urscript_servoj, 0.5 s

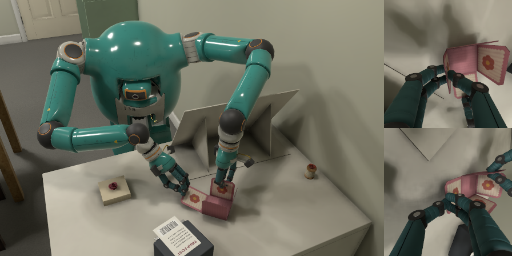R joints 84 33 -52 95 56 -65 16, 571 88 35, 36 53 -77, 42 65 64, 0, tips 0 -3 144, 12 3 146, -12 4 146. L joints 124 61 -107 81 -68 68 -4, 597 213 67, 4 -4 -100, 72 -69 6, 0, tips 0 6 145, 12 -10 146, -12 -5 146. Torso joints 407. Base. Camera 1301 -62 854, -77 19 -61, 21 98 2
servoj([1.4583, 0.5701, -0.9108, 1.6564, 0.9750, -1.1376, 0.2737]) # right
rq_move(255) # right
set_thumb([0.000, -0.003, 0.144]) # right
set_index([0.012, 0.003, 0.146]) # right
set_middle([-0.012, 0.004, 0.146]) # right
servoj([2.1672, 1.0601, -1.8744, 1.4216, -1.1789, 1.1898, -0.0673]) # left
rq_move(255) # left
set_thumb([0.000, 0.006, 0.145]) # left
set_index([0.012, -0.010, 0.146]) # left
set_middle([-0.012, -0.005, 0.146]) # left
set_torso([0.407])
set_base([0.000, 0.000, 0.0000])

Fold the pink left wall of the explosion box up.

servoj([1.6285, 0.4702, -0.9152, 1.4586, 1.0799, -1.2076, 0.2346]) # right
set_thumb([0.000, 0.006, 0.139]) # right
set_index([0.012, -0.004, 0.142]) # right
set_middle([-0.012, -0.003, 0.143]) # right
servoj([2.1608, 1.0556, -1.8746, 1.4187, -1.1765, 1.1859, -0.0690]) # left
rq_move(254) # left
set_thumb([0.000, -0.009, 0.137]) # left
set_index([0.012, 0.001, 0.142]) # left
set_middle([-0.012, 0.008, 0.140]) # left
set_base([0.000, 0.000, 0.0001])
